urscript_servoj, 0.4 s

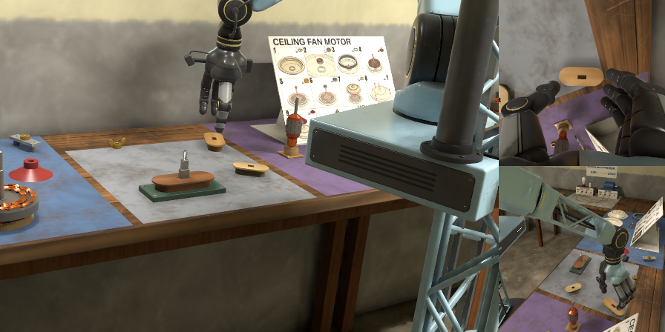R joints 56 59 63 111 106 -53 -96, 697 -129 85, 12 -4 -99, 76 -63 12, 79, tips 0 -52 176, 30 50 178, 0 50 178, -30 51 178. Torso joints 522. Camera -452 1152 540, 59 -74 -32, -75 -65 10
servoj([0.9789, 1.0330, 1.0936, 1.9417, 1.8468, -0.9185, -1.6685])
rq_move(123)
set_thumb([0.000, -0.052, 0.176])
set_index([0.030, 0.050, 0.178])
set_middle([0.000, 0.050, 0.178])
set_ring([-0.030, 0.051, 0.178])
set_torso([0.522])

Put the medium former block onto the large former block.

servoj([0.9307, 1.0080, 1.0393, 1.8919, 1.9555, -0.9264, -1.2242])
rq_move(121)
set_thumb([0.000, -0.053, 0.176])
set_middle([0.000, 0.051, 0.178])
